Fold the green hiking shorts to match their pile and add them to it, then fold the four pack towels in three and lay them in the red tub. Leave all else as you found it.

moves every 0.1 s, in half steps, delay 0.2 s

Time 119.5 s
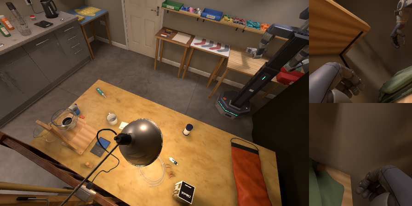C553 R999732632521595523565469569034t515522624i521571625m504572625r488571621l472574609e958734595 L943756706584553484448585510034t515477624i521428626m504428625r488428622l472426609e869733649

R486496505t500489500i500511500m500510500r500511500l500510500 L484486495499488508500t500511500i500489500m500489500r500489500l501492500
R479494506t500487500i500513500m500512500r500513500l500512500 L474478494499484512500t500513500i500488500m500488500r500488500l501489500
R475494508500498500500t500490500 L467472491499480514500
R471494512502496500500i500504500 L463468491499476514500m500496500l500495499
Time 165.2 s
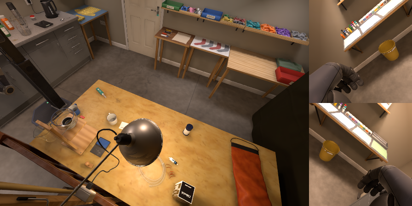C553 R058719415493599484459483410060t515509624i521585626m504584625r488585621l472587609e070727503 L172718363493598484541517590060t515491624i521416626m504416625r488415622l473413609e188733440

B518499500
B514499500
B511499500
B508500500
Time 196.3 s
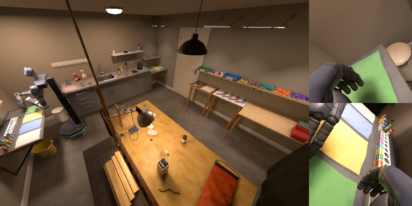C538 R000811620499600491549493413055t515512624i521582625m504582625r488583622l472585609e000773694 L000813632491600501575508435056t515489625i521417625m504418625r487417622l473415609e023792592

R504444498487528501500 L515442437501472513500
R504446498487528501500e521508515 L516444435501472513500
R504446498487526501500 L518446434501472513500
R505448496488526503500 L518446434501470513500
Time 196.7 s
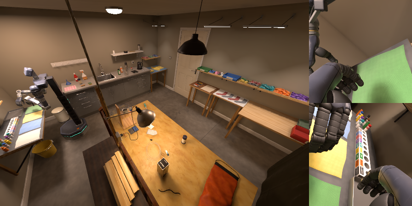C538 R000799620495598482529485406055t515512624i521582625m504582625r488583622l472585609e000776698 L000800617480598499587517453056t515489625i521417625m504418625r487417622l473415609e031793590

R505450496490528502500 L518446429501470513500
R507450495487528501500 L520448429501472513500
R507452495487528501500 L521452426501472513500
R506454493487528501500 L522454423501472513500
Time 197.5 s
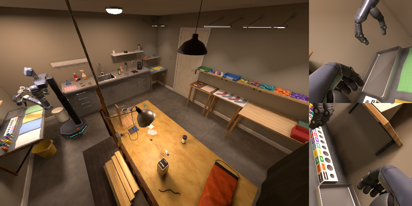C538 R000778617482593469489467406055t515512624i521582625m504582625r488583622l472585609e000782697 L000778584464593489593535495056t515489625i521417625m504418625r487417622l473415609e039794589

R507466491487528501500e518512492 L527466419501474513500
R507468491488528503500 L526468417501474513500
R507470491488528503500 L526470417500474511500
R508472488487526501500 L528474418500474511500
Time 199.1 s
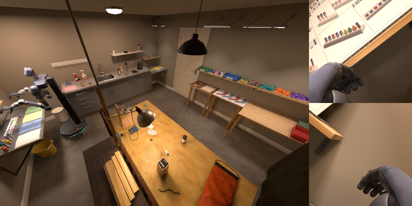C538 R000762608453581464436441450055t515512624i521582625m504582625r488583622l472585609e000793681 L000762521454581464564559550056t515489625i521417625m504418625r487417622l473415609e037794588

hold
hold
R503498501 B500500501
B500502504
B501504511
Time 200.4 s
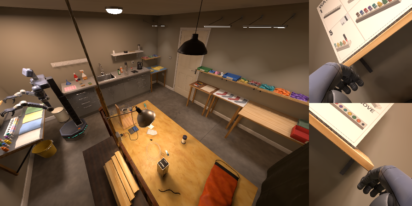C538 R000762575461581456447441439055t515512624i521582625m504582625r488583622l472585609e000793661 L000762503461581456554559561056t515489625i521417625m504418625r487417622l473415609e053794582

B504524566
B504525570
B504526573
B503527576
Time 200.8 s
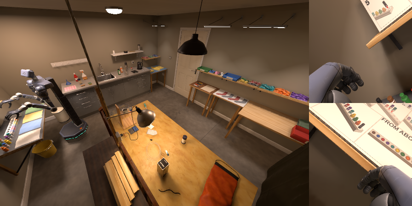C538 R000762543471581449460441429055t515512624i521582625m504582625r488583622l472585609e000793639 L025762489471581449540559570056t515489625i521417625m504418625r487417622l473415609e070794580

B503529579
L503498503 B504529581
B504529581
B504529581
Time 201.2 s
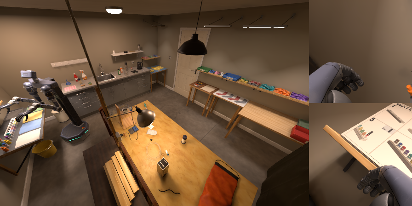C538 R000762512484581443479441422055t515512624i521582625m504582625r488583622l472585609e000793614 L069761482484581443522559578056t515489625i521417625m504418625r487417622l473415609e091794581

B504530581
B504529581
B504528580
B504528577
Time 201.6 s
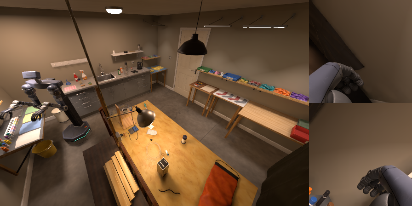C538 R005762488499581441499441419055t515512624i521582625m504582625r488583622l472585609e000793592 L115762487499581441502559581056t515489625i521417625m504418625r487417622l473415609e111794588

B503527574
B503526571
B504524567
B504522563
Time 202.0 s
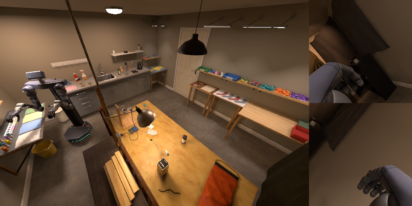C538 R048762478512581443518441421055t515512624i521582625m504582625r488583622l472585609e014793575 L156762501513581443483559579056t515489625i521417625m504418625r487417622l473415609e128794599

B503521558
B503519553
B503517547
B502514541
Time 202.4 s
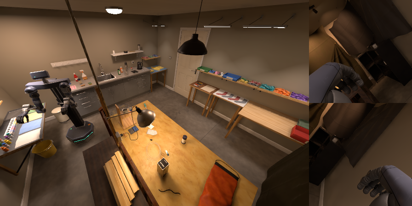C538 R083762476523581446532441426055t515512624i521582625m504582625r488583622l472585609e032793566 L185762519523581446469559575056t515489625i521417625m504418625r487417622l473415609e140794610

B502512534
B502510527
B501508520
B501505514
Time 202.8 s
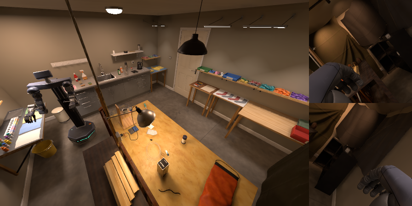C538 R104762478528581448540441430055t515512624i521582625m504582625r488583622l472585609e043793562 L200762532529581449461559571056t515489625i521417625m504418625r487417622l473415609e145794617

hold
hold
hold
hold
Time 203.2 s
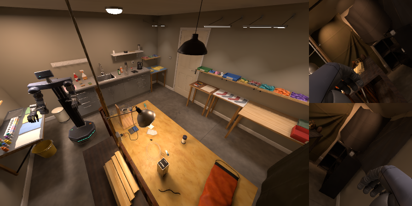C538 R109762479530581449542441431055t515512624i521582625m504582625r488583622l472585609e045793561 L203762535530581449459559570056t515489625i521417625m504418625r487417622l473415609e147794619

hold
hold
R501498502 L501498502
R499490503e499490498 L499490503e500492500
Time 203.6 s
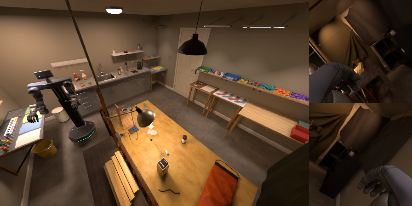C538 R108762479530581449542441431055t515512624i521582625m504582625r488583622l472585609e045793561 L203762535530581449459559570056t515489625i521417625m504418625r487417622l473415609e147794619

R498478501e500478500 L499478503e500478500
R499466503e501466502 L499466503e500466500
R499456503e497458493 L499456503e502460495
R499446503e491454480 L499446503e505458485
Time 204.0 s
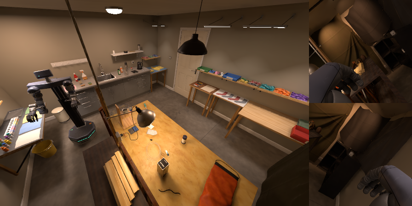C538 R108757479530581449542441431055t515512624i521582625m504582625r488583622l472585609e045788560 L203757535530581449459559570056t515489625i521417625m504418625r487417622l473415609e147790618

R499450503e496456486 L498450501e502458490
R499458503e500460500 L498460501e500460500
R499462503e501460502 L499462503e501460502
R499460503e500460500 L500460504e500460500
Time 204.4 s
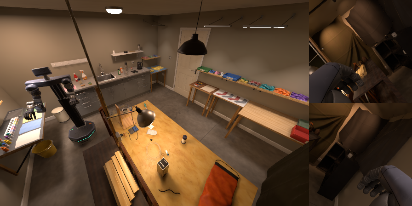C538 R108746479530581449542441431055t515512624i521582625m504582625r488583622l472585609e044779558 L203746535530581449459559570056t515489625i521417625m504418625r487417622l473415609e147780617

R499458503e499460498 L499458503e499460498
R499460503e500460500 L498460501e500460500
R501462502e501460502 L501462502e500460500
R501460502e500460500 L501460502e500460500
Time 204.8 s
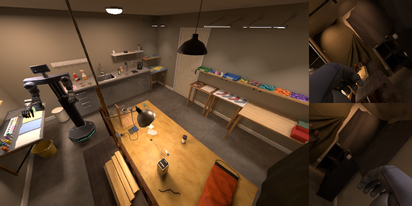C538 R108737479530581449542441431055t515512624i521582625m504582625r488583622l472585609e044770558 L203737535530581449459559570056t515489625i521417625m504418625r487417622l473415609e147771617

R499458503e499458498 L499458503e501460497
R499458503e500460500 L499460503e500460500
R499462503e502460504 L499462503e499460503
R499468503e506464515 L499468503e498460510
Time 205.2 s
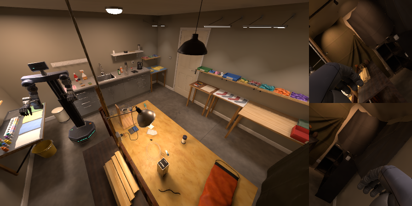C538 R108728479530581449542441431055t515512624i521582625m504582625r488583622l472585609e044761558 L203729535530581449459559570056t515489625i521417625m504418625r487417622l473415609e147762617

R498480501e507474517 L499480503e497472512
hold
hold
R499498503
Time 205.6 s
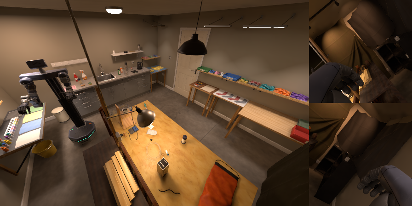C538 R108724479530581449542441431055t515512624i521582625m504582625r488583622l472585609e045755561 L203724535530581449459559570056t515489625i521417625m504418625r487417622l473415609e146756619

hold
hold
B500500501
B500503507
L499498503 B500506517
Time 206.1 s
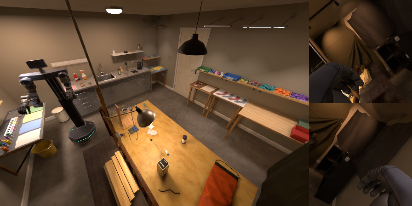C538 R108724479530581449542441431055t515512624i521582625m504582625r488583622l472585609e045755561 L203724535530581449459559570056t515489625i521417625m504418625r487417622l473415609e146757619

B500510527
B500514536
B500518545
B500520554
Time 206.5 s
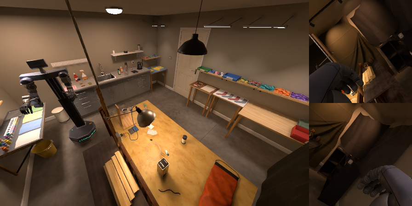C538 R119724481533581451546441433055t515512624i521582625m504582625r488583622l472585609e053755560 L210724543533581452455559567056t515489625i521417625m504418625r487417622l473415609e150757625

B500523561
B500525567
B499527571
B499528575
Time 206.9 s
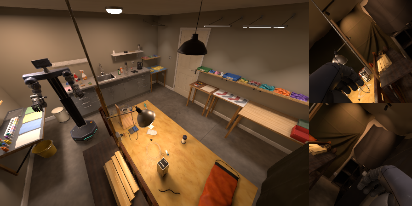C538 R150724494541581458557441442055t515512624i521582625m504582625r488583622l472585609e073755559 L230724570541581458444559558056t515489625i521417625m504418625r487417622l473415609e155757641

B499529577
B499529578
B499529577
B499528575
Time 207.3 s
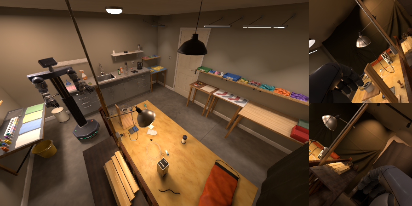C538 R188724518550581468569441457055t515512624i521582625m504582625r488583622l472585609e097755564 L247724611550581469432559543056t515489625i521417625m504418625r487417622l473415609e158757663

B499527571
B499525567
B500523561
B500520553
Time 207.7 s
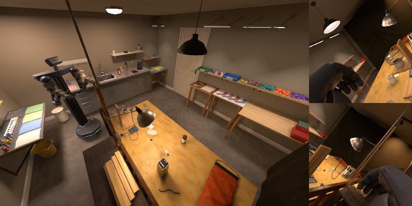C538 R218724550555581480577441474055t515512624i521582625m504582625r488583622l472585609e119755574 L254724654556581481424559527056t515489625i521417625m504418625r487417622l473415609e156757684

B500517545
B500513536
B500510526
B500506516
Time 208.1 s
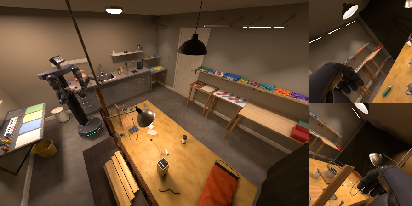C538 R234724576558581489580441486055t515512624i521582625m504582625r488583622l472585609e131755582 L253724684558581490420559514056t515489625i521417625m504418625r487417622l473415609e152757697

B500502507
hold
hold
hold
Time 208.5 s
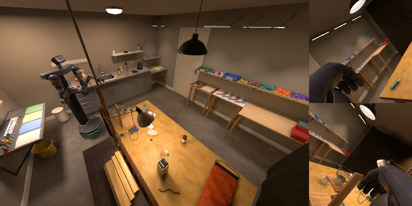C538 R237724583558581492580441490055t515512624i521582625m504582625r488583622l472585609e133755584 L252724692558581492420559511056t515489625i521417625m504418625r487417622l473415609e151757699

hold
hold
hold
B503501505
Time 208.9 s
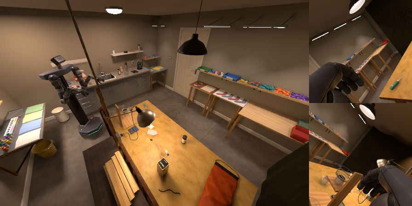C538 R237724582558581492580441490055t515512624i521582625m504582625r488583622l472585609e133755584 L252724691558581492420559511056t515489625i521417625m504418625r487417622l473415609e151757699

B507502515
B513504526
B518506536
B522507545
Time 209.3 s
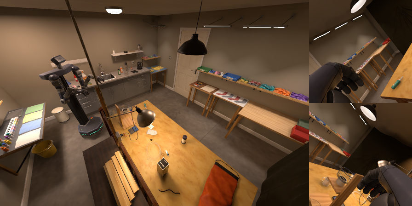C538 R240724586559581494580441492055t515512624i521582625m504582625r488583622l472585609e140755585 L252724695559581494420559509056t515489625i521417625m504418625r487417622l473415609e152757701

B526508554
B530510561
B533512567
B535512571
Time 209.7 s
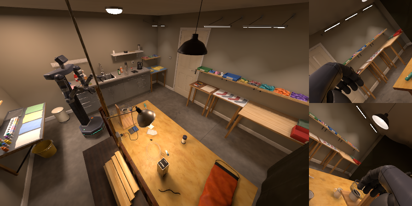C538 R261724607559581503581441504055t515512624i521582625m504582625r488583622l472585609e162755592 L256724717559581503419559497056t515489625i521417625m504418625r487417622l473415609e156757708

B536513575
B537513577
B538513577
B537513576
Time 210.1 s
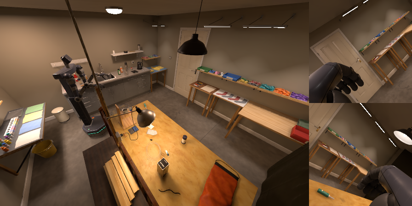C538 R284724644557581516578441522055t515512624i521582625m504582625r488583622l472585609e192755608 L254724751557581516422559479056t515489625i521417625m504418625r487417622l473415609e159757720

B536513574
B534512570
B531511564
B528510557
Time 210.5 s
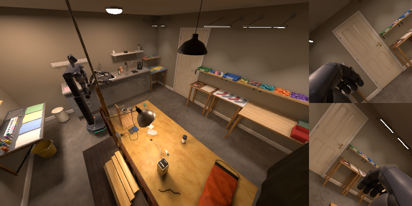C538 R299724688551581528571441540055t515512624i521582625m504582625r488583622l472585609e217755630 L245724784551581529429559461056t515489625i521417625m504418625r487417622l473415609e159757731

B525508550
B520506541
B515505531
B510503521
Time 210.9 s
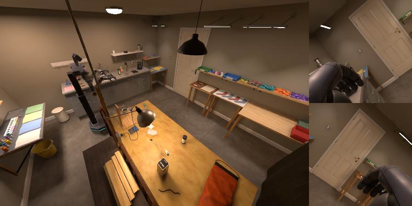C538 R302724721546581537563441551055t515512624i521582625m504582625r488583622l472585609e231755648 L233724807546581537437559449056t515489625i521417625m504418625r487417622l473415609e158757739

B505501511
hold
hold
hold
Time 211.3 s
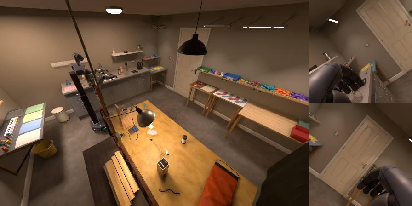C538 R302724732544581539560441555055t515512624i521582625m504582625r488583622l472585609e234755653 L228724813544581539440559446056t515489625i521417625m504418625r487417622l473415609e157757741

hold
hold
hold
hold
